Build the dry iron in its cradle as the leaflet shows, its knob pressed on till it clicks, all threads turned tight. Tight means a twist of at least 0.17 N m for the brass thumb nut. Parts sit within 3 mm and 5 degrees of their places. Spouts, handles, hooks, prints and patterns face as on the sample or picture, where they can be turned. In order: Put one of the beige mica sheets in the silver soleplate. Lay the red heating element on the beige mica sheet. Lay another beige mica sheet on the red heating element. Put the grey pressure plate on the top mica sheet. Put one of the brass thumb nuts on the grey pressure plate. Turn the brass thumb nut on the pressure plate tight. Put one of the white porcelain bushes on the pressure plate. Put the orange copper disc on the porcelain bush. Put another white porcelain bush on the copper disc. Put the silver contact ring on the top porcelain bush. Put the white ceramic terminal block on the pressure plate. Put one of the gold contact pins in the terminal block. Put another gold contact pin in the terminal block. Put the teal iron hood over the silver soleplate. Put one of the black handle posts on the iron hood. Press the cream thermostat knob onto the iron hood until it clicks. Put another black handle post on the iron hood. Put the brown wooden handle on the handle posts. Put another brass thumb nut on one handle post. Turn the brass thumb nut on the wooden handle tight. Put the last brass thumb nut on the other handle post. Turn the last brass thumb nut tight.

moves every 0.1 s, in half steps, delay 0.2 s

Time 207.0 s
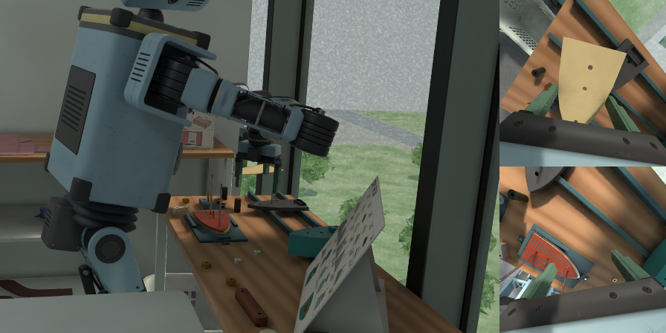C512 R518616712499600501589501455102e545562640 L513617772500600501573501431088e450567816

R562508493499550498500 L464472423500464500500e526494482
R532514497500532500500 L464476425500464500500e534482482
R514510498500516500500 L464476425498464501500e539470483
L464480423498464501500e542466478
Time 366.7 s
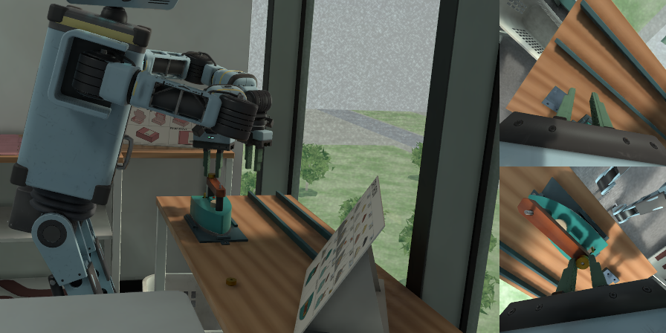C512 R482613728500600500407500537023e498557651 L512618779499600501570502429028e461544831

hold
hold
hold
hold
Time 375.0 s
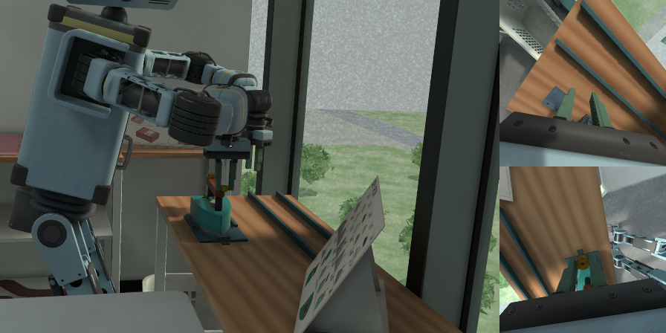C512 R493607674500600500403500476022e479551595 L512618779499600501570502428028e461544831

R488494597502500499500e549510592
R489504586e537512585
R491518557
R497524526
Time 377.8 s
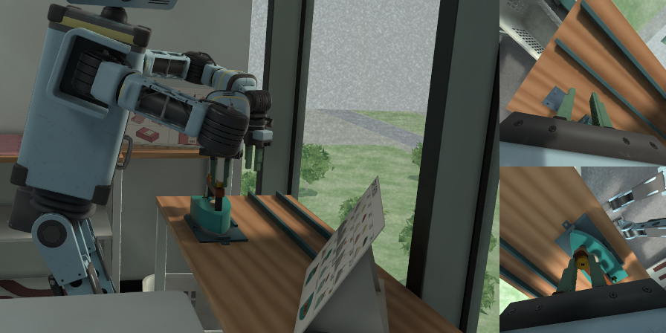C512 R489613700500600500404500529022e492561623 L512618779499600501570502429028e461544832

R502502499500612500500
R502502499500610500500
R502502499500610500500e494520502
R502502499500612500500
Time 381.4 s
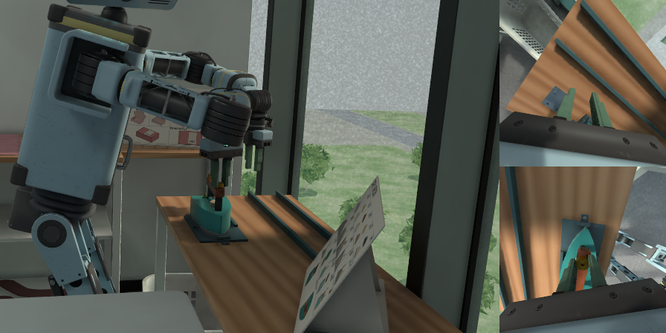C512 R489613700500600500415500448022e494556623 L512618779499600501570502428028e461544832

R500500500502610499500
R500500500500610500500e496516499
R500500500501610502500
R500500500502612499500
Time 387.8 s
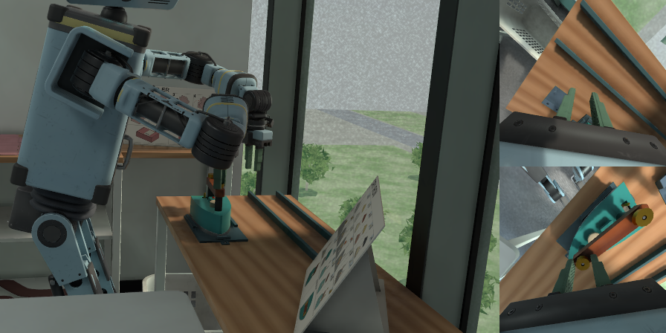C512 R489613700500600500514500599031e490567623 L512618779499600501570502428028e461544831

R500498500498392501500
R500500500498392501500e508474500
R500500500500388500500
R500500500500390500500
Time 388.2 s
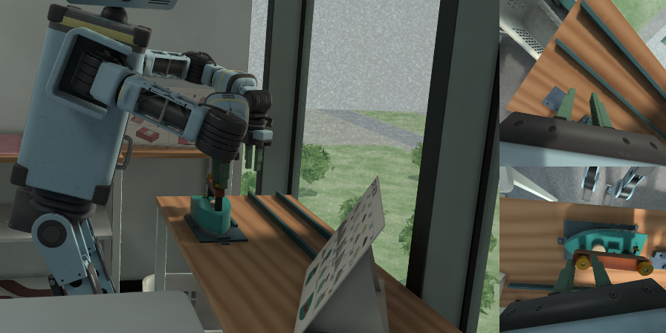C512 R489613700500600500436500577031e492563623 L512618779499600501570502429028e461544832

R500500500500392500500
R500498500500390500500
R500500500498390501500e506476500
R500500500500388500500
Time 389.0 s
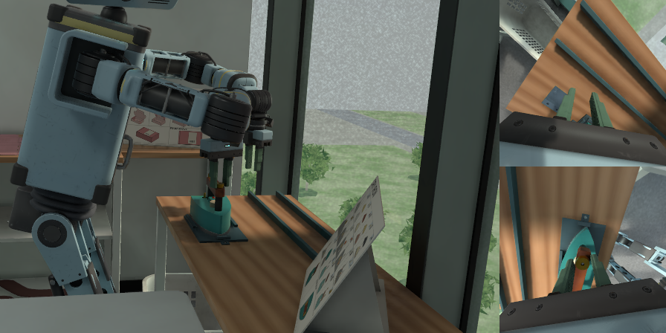C512 R489613700500600500430500429031e494554622 L512618779499600501570502428028e461543831

R500500500499480498500
R500500500500564500500
R500500500501604502500 L500500500
R500500500501610502500
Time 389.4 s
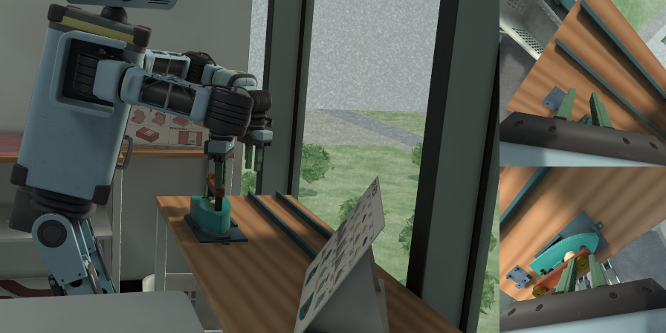C512 R489613700501600500477500403023e495551623 L512618779499600501570502428028e461544831

R500500500500610500500
R500500500500612500500e498514499
R500500500500612500500
R500500500500610500500
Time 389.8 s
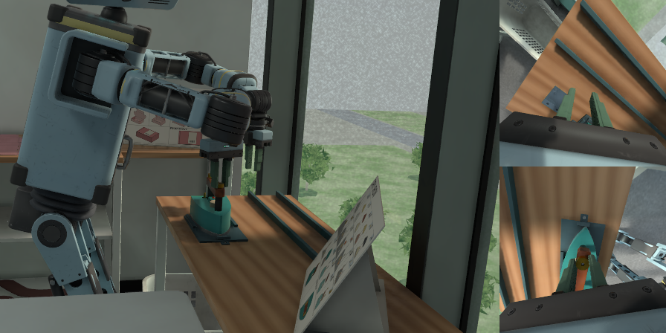C512 R489613700500600500414500449023e494555622 L512618779499600501570501428028e461544831

R500500500500610500500
R500500500502610499500
R500500500502610499500e494516500
R500500500500610500500
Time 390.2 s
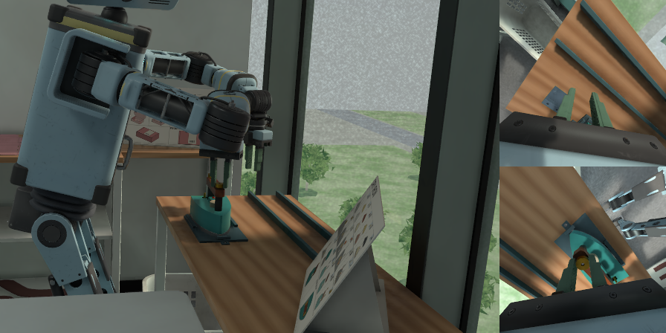C512 R489613700500600500405500530023e493559622 L512618779499600501570501429028e461544832

R500500500500610500500
R500500500500608500500
R502500499500610500500
R502500499502610499500e494518500
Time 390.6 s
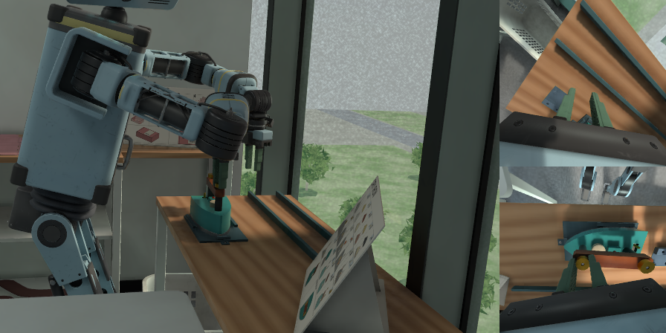C512 R489613700500600500458500591023e492564623 L512618779499600501570501428028e461544831

R502500499502610499500
R502500499502610499500
R500500500502612499500
R500500500500594500510
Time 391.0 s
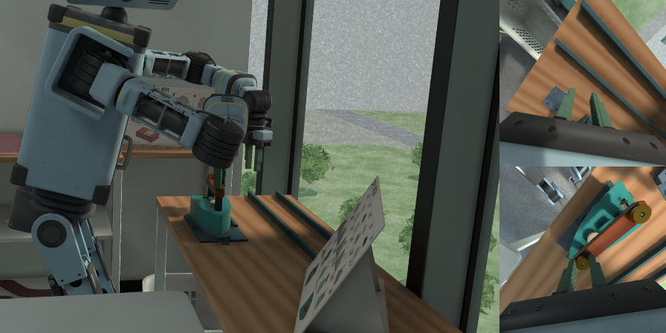C512 R489613700500600500539500592023e490568623 L512618779499600501570502428028e461544832

R500500500500516500507e499498498
R500500500500436500500
R500500500500396500500
R499502498500390500500
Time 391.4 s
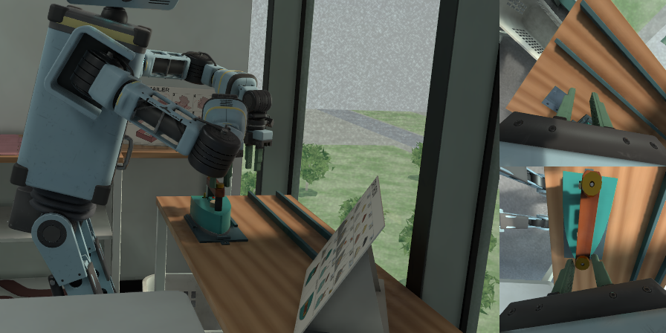C512 R489613700500600500581500559030e489572624 L512618779499600501570501429028e461544832

R500500500500390500500e511472495
R500498500500390500500
R500498500500390500500
R500500500500390500500
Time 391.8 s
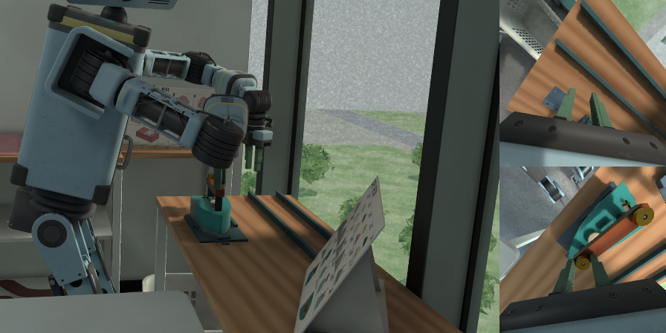C512 R489613700500600500514500599030e491567623 L512618779499600501570502428028e461544831

R500500500500390500500
R500500500500390500500e508474500
R500500500500390500500
R500500500498390501500
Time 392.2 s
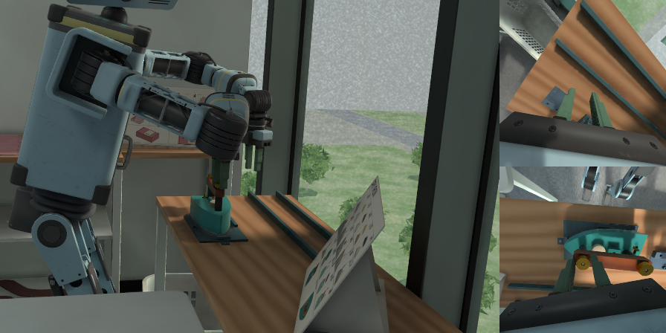C512 R489613700500600501436500577030e492562622 L512618779499600501570502428028e461544832

R500500500498390501500
R501498502500388500500
R500500500500388500500e504478499
R500500500500390500500
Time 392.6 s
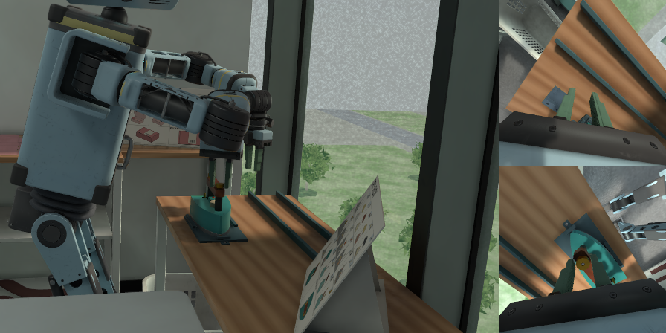C512 R489613700500600500400500505030e493558622 L512618779499600501570502429028e461544832

R500500500500390500500
R500500500500390500500
R500500500500390500500e504480501
R500500500500398500500
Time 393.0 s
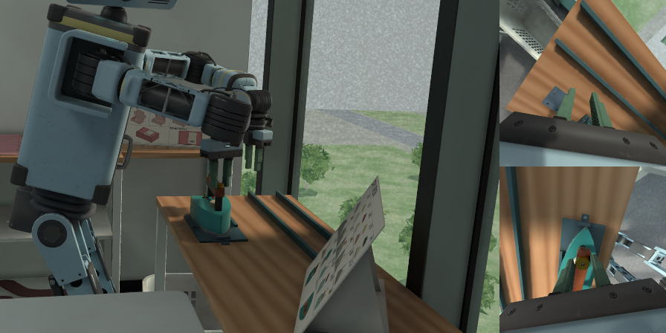C512 R489613700500600500430500429030e494554623 L512618779499600501570502428028e461544831

R500500500500436500500
R500500500500478500500
hold
hold
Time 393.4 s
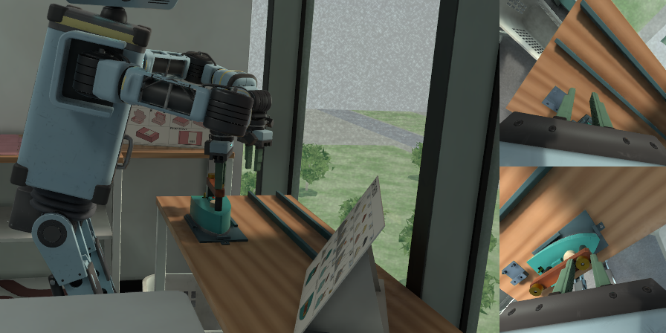C512 R489613700500600500491500400030e495550623 L512618779499600501570502428028e461544831

R500498500500546500484
R500500500500592500500
R500500500500610500500
R500500500500610500500e498512499
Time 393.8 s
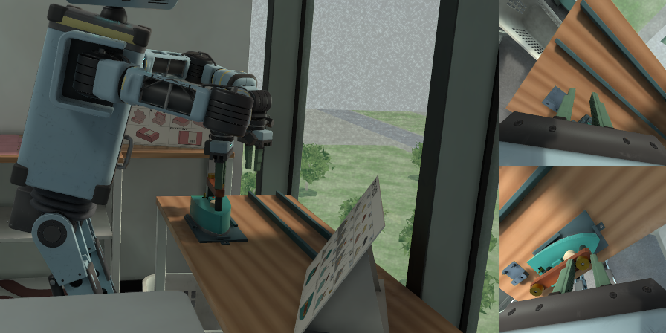C512 R489613700500600500479500402025e495551623 L512618779499600501570502428028e461544831

R500500500500610500500
R500500500500610500500
R500500500500610500500
R500500500500612500500
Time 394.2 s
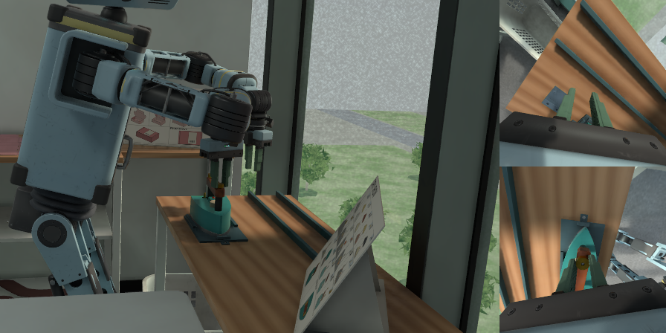C512 R489613700500600500414500450023e494554623 L512618779499600501570502429028e461544831

R500500500500610500500
R500500500499606498500e496514499
R500500500499582498500
R500500500500554500500
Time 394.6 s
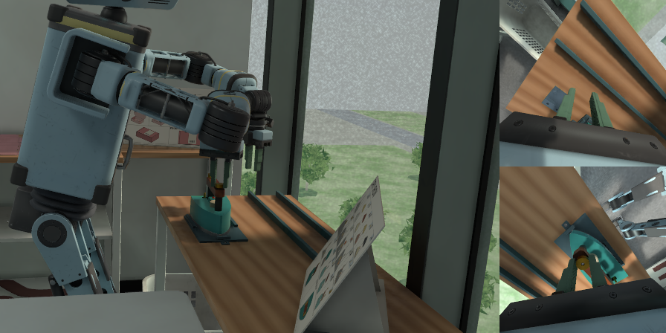C512 R489613700500600500404500529023e493559622 L512618779499600501570501429028e461544831

R500500500500490500500 L500500500
hold
hold
hold
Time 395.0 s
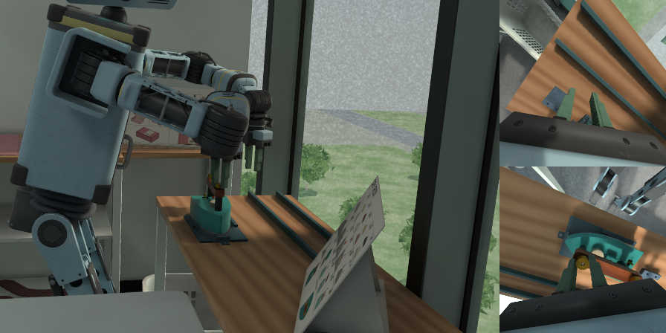C512 R489613700500600500419500559023e492561622 L512618779499600501570502428028e461543831

hold
R502500499500514500500
R504500501500528500500
R507500502500536500500
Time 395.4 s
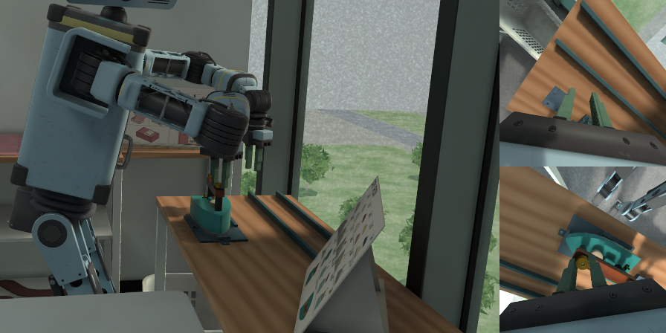C512 R489613700500600500417500555023e492560622 L512618779499600501570502428028e461543831

R509500502500536500500
R509500504499536498500
R509500502499534498500
R509500502501524498500
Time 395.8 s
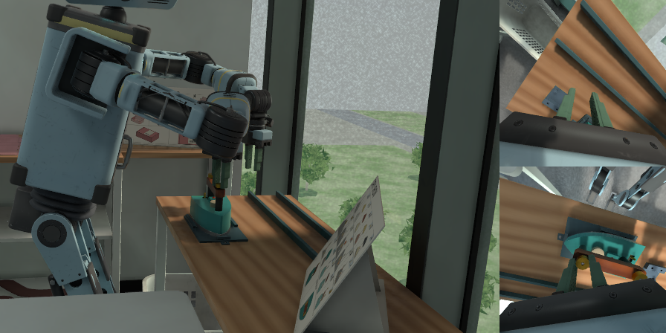C512 R490613700499600500432499573023e492562623 L512618779499600501570501428028e461543831

hold
hold
hold
R506500500500546500500
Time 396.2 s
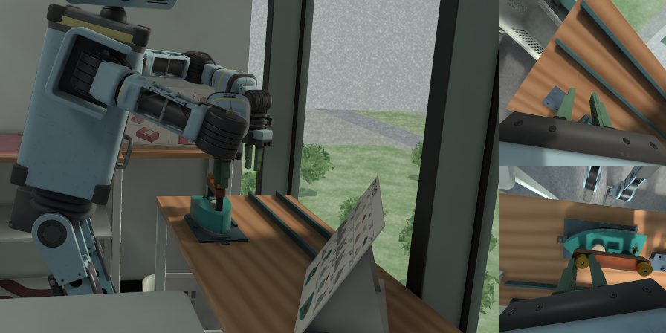C512 R490613701500600500442500581023e492563623 L512618779499600501570501428028e461543831

R506500500499584498500e496510501
R504500499499562498500
R499500498500522500500
hold
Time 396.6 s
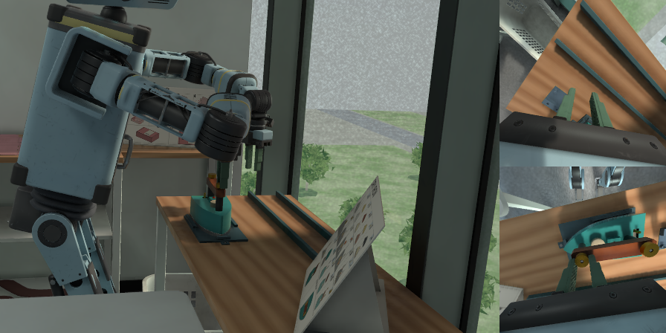C512 R491613701500600500475500597023e491564623 L513618779499600501570501429028e460543831

hold
R498500501500544500500
R498500501500582500500
R500500500500562500500
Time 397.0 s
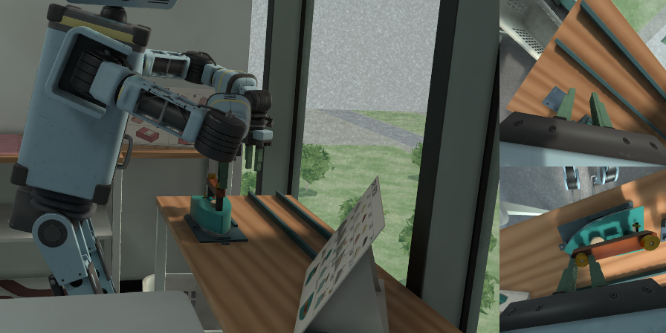C512 R491613701500600500483500599022e491564623 L512618779499600501570502428028e461543831

R501500502502524499500
hold
hold
R499500504500502500510
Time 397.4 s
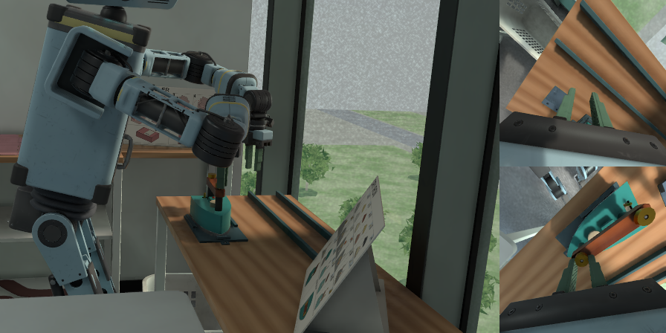C512 R491613700500600500518500598022e490567623 L512618779499600501570502428028e460543831

hold
R501500502
hold
hold
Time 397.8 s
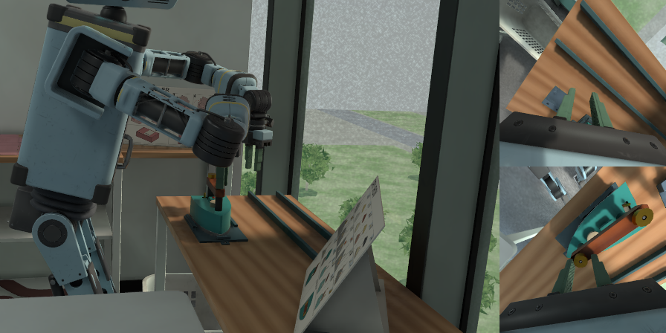C512 R491613701500600500519500598032e490567624 L512618779499600501570502429028e460543831

hold
hold
R500476500
R498454501500500500506e513472501
R494454502e515460500
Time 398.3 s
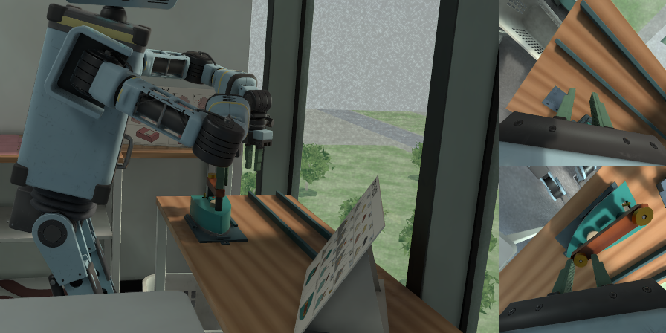C512 R491613701500600500519500598032e490567624 L512618779499600501570502429028e460543831

R490470501500500500500e512462497
R492484500e507476496
R496496499
hold
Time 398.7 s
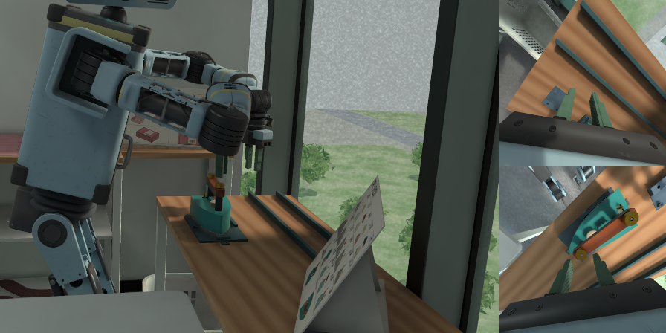C512 R490604701500600500519500598038e493560624 L512618779499600501570501429028e460543831

hold
hold
hold
R500522500
